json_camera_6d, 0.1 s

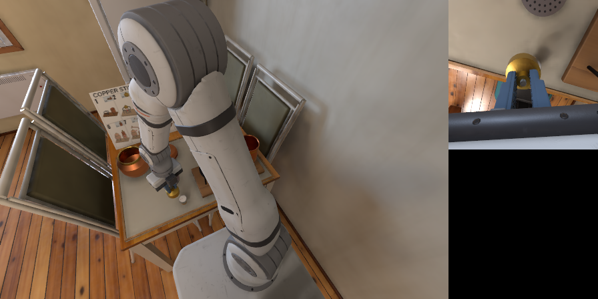R -203 146 712, -1 64 77, 67 -56 48, 17. Camera 772, 0 -64 -77
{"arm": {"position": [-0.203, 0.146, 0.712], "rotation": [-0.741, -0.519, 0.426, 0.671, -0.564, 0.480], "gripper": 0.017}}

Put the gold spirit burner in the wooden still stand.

{"arm": {"position": [-0.163, 0.106, 0.714], "rotation": [-0.741, -0.518, 0.427, 0.671, -0.568, 0.477], "gripper": 0.000}}
